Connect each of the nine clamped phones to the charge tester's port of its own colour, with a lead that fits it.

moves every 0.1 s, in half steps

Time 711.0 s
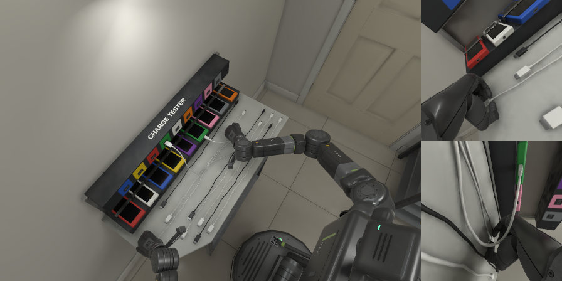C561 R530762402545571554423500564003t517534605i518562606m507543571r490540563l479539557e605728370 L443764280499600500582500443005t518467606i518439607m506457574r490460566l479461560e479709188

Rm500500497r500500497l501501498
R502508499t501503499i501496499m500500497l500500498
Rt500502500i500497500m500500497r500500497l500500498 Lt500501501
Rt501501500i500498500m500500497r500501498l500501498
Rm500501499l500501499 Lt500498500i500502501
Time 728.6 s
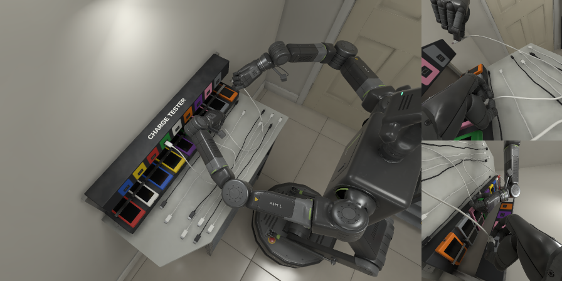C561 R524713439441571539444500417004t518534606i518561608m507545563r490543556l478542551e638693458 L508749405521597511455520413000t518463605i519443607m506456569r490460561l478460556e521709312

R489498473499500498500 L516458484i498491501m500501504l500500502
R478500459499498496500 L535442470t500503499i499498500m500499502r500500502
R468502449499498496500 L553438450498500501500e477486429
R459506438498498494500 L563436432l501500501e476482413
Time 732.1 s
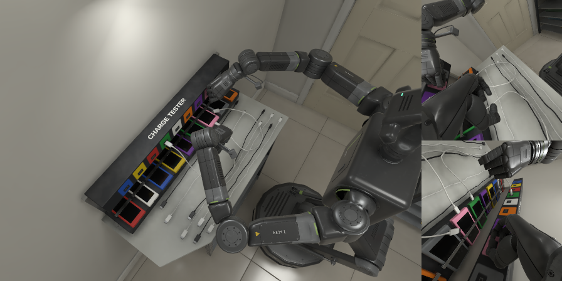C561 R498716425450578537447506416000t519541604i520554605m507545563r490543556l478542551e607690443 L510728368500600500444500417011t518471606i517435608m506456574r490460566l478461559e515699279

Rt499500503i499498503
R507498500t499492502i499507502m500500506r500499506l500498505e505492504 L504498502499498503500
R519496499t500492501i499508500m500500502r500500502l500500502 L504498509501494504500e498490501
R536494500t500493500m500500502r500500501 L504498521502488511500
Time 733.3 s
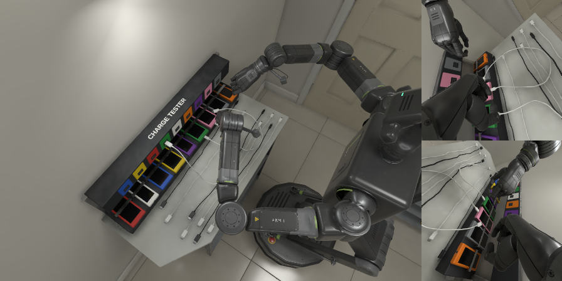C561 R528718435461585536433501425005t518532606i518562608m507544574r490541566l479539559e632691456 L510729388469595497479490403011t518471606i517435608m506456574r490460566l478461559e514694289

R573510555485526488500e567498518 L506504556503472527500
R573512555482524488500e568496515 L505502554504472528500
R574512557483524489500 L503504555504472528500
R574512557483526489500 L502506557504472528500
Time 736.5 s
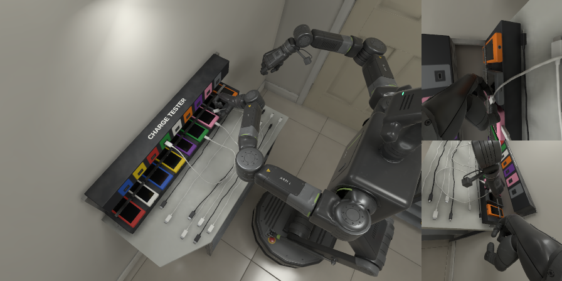C561 R566725464492598518407499462005t518532606i518562608m507544574r490541566l479539559e667691460 L503745423433570475536500407011t518471606i517435607m506456574r490460566l478461559e531700334

hold
L502504496
Li500499501
hold
Lt500496500i501503501
Lt500495500i501504501
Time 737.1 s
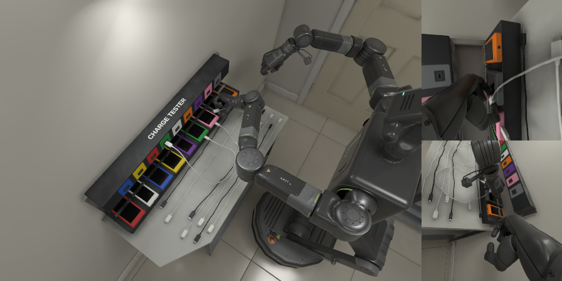C561 R566725464492598518407499462005t518532606i518562608m507544574r490541566l479539559e666692460 L503745423433570475536501407010t518471607i518435608m506456574r490460566l478461559e531700334

Lt500498500i501505500
Lt500501499i500505500
Li500505500
Li500505500
R501496497 Li501505500
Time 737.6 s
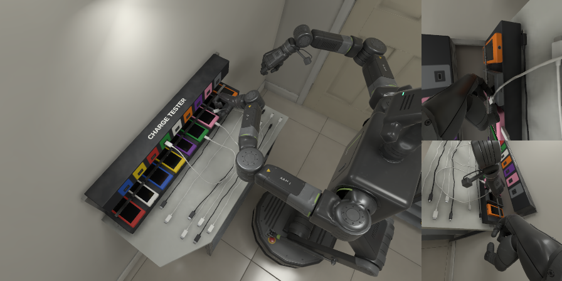C561 R566725464492598518407499462005t518532606i518562608m507544574r490541566l479539559e666692460 L503745423433570475536501407008t517471606i518439608m506456574r490460566l478461559e531700335

Li501505500
Li501505500
Li500505500
Lt500497499i500502499r500500499
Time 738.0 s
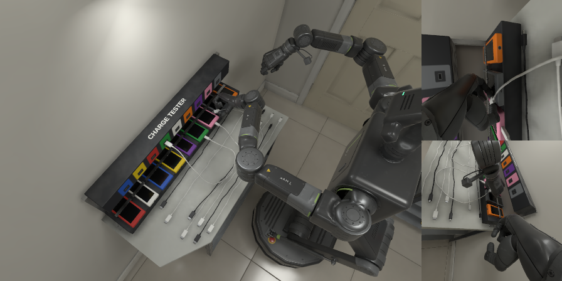C561 R566725464492598518407499462005t518532606i518562608m507544574r490541566l479539559e666691460 L503745423433570475536501407007t517471606i518443608m506456574r490460566l478461559e531700335

Lt501492497i501505496m500500497r500500497l501499498
Lt501488495i502509494
Lt501490496m500500497r500500497l501499497
Lm500500497r500500497
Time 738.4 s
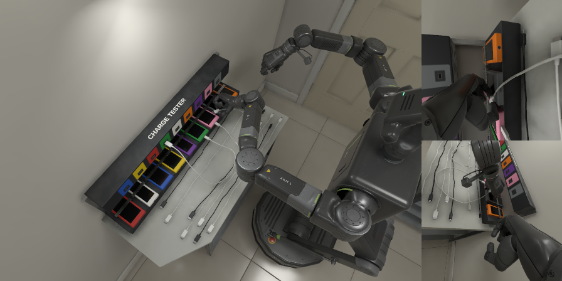C561 R566725464492598518407499462005t518532606i518562608m507544574r490541566l479539559e666692460 L504745423433570475536501407004t517468606i518441608m507456571r490460563l479460557e531700334

Lt501492496m500500497r500500497l500500498
Lm500500497r500500497l500500498
hold
L499502498m500500497r500499497l500499498
L499500498
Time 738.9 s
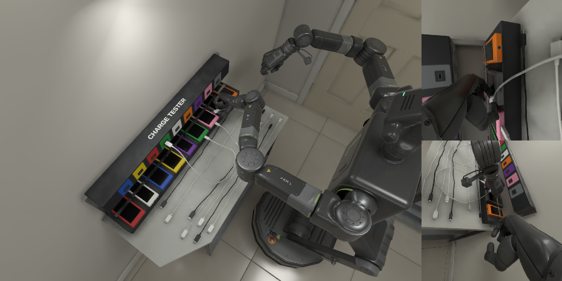C561 R566725464492598518407499462005t518532606i518562608m507544574r490541566l479539559e666692460 L504745423433570475536500407004t517468606i518441608m507456567r490460560l479460554e531700335

L501494497
L501486494m500500497r500499498l500499498
L504478492
L509472492t499496497i501508495l500499498
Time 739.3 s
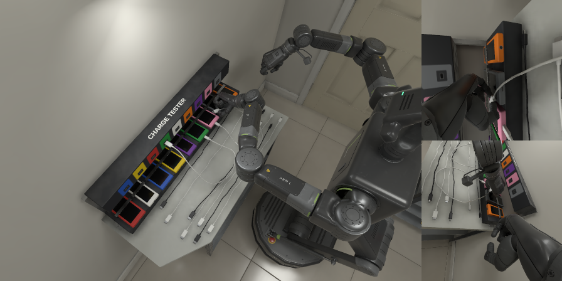C561 R566725464492598518407499462005t518532606i518562608m507544574r490541566l479539559e666692460 L504743422434570475536500407004t518468607i518441608m507456564r490459557l478459552e531699334

L514468488t499499498i501506497m500499498r499499499
L516468487m500499499
L516472487r500499499
L514478488r500499499
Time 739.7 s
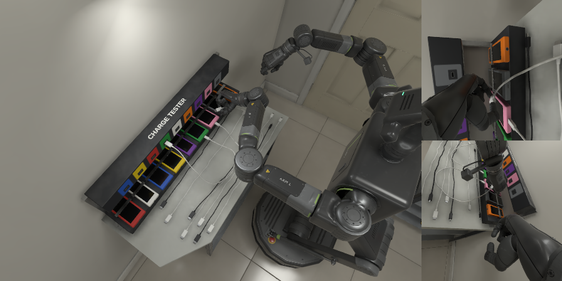C561 R566725464492598518407499462005t518532606i518562608m507544574r490541566l479539559e667691460 L506738421433570475536500407005t518468606i518441608m507455562r490458556l478458551e530697333

L511482491e497486499
Re500496500 L506488494
hold
hold
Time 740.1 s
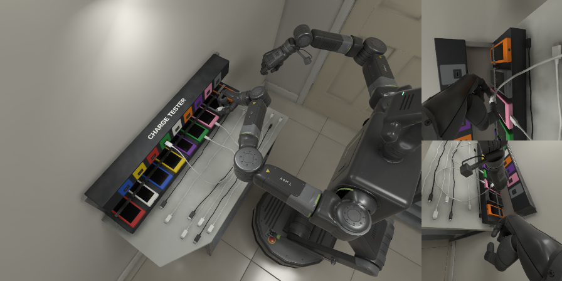C561 R566725464492598518407499462005t518532606i518562608m507544574r490541566l479539559e667691460 L508736420433570475536500407005t518468606i518441608m507455562r490457556l478458551e529695333

hold
L502494496500508500500
L502486496499516498500
L500478493499524498500
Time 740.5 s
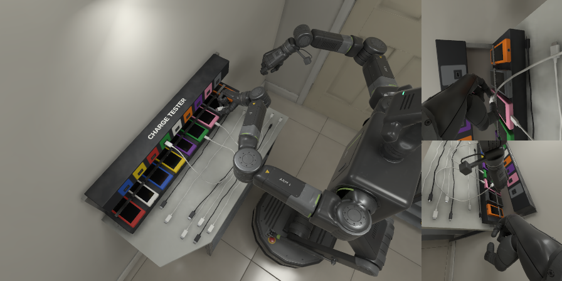C561 R566725464492598518407499462005t518532606i518562608m507544574r490541566l479539559e667691460 L508735420433570478531500405005t518468606i518441608m507455562r490457556l478458551e528694331

L500476493501528497500
L502474492501532497500
L502474492501534497500
L502472492499536498500
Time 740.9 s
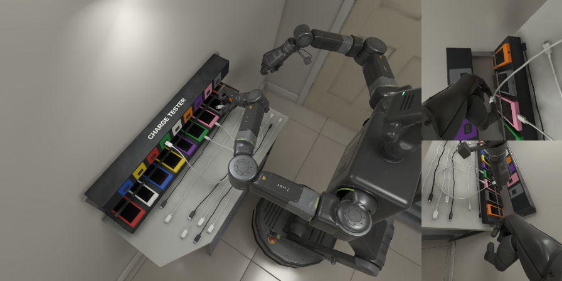C561 R566725464492598518407499462005t518532606i518562608m507544574r490541566l479539559e667691460 L508731420431571489515499401005t518468606i518441608m507455562r490457556l478458551e523693324

L500474493499536498500
L500474493499534498500
L499474491501534497500
L500472493501534497500e483480461
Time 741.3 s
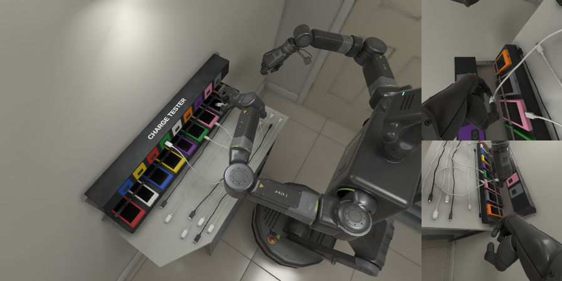C561 R566725464492598518407499462005t518532606i518562608m507544574r490541566l479539559e667691460 L508726419431572506489498401005t518468606i518441608m507455562r490457556l478458551e520690316

L497472492501534497500
L500474493498534497500
L498474494498534497500
L497474495499536498500
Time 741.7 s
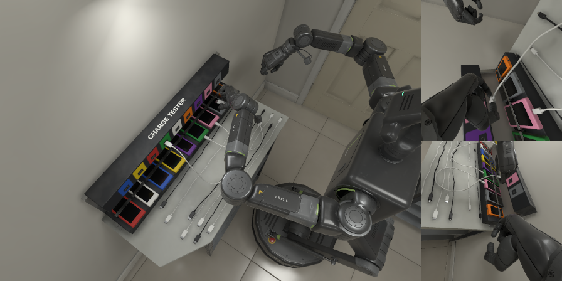C561 R566725464492598518407499462005t518532606i518562608m507544574r490541566l479539559e667691460 L508722419435573521467498406005t518468606i518441608m507455562r490457556l478458551e517687310

L492474496499534498500t498498498i501506496
L484474501499534498500i501506497
L478474507501532497500
L473480513502522499500t499498499
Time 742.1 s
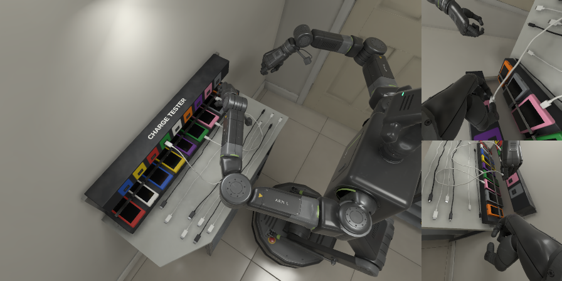C561 R566725464492598518407499462005t518532606i518562608m507544574r490541566l479539559e667691460 L505717420442574534447498415005t517468606i518441608m507455562r490457556l478458551e516685307

L471486514502514499500
L481492511
L491496504
hold
